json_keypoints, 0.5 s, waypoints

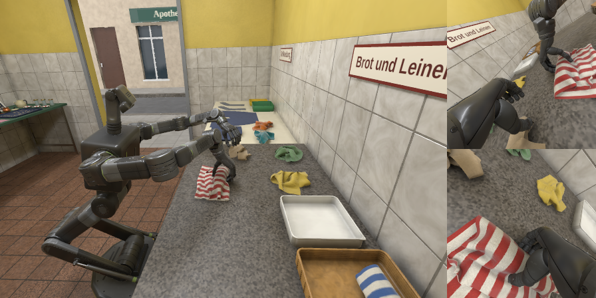R 571 -63 33, -29 0 -96, 96 1 -29, 58, tips 15 1 124, 20 75 126, 4 73 125, -13 70 121, -28 90 109. L 627 168 105, 20 -36 -91, -45 79 -41, 50, tips 15 -14 125, 21 -79 125, 4 -79 125, -13 -80 122, -28 -81 109. Base. Camera 564 -1005 604, 1 91 -41, 100 -3 -3
{"right": {"points": [605.8, -62.5, 147.8, 534.2, -62.8, 44.0, 608.6, -62.3, 21.7], "thumb": [14.7, 1.1, 124.0], "index": [20.4, 74.9, 125.6], "middle": [4.3, 72.8, 125.5], "ring": [-12.9, 69.7, 121.1], "little": [-27.7, 90.2, 108.9]}, "left": {"points": [603.0, 211.0, 214.4, 611.6, 196.0, 90.6, 643.4, 140.5, 119.4], "thumb": [15.1, -14.2, 124.7], "index": [21.3, -79.4, 125.4], "middle": [4.2, -79.4, 125.4], "ring": [-12.7, -79.6, 121.6], "little": [-27.8, -81.3, 108.9]}, "base": [0.0, 0.0, 0.000]}

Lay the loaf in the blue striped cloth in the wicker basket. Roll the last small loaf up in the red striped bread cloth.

{"right": {"points": [570.6, -62.8, 147.3, 530.7, -63.4, 29.9, 593.2, -63.0, 25.3], "thumb": [15.8, 19.7, 124.2], "index": [20.4, 67.4, 124.8], "middle": [4.5, 68.7, 124.6], "ring": [-12.7, 68.8, 121.3], "little": [-27.6, 90.3, 109.0]}, "left": {"points": [603.4, 210.7, 214.1, 611.8, 196.0, 90.2, 643.9, 140.1, 119.1], "thumb": [15.2, -14.0, 124.7], "index": [21.3, -79.5, 125.4], "middle": [4.3, -79.8, 125.4], "ring": [-12.7, -79.8, 121.6], "little": [-27.8, -81.5, 108.8]}, "base": [-0.1, -0.1, 0.000]}
